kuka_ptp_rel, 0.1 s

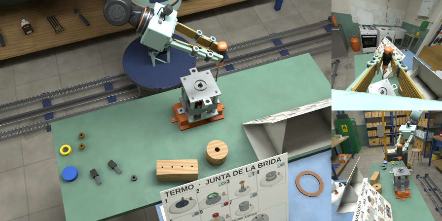R joints 24 39 114 83 67 28, 818 -11 384, 44 80 -40, 88 -48 2, 33. Torso joints 235. Base. Camera 1534 -377 1286, -52 14 -85, 30 95 -3

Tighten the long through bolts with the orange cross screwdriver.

PTP_REL {A1 0.14, A2 0.68, A3 -2.09, A4 -3.71, A5 2.05, A6 0.89}
GRIP(0.6)
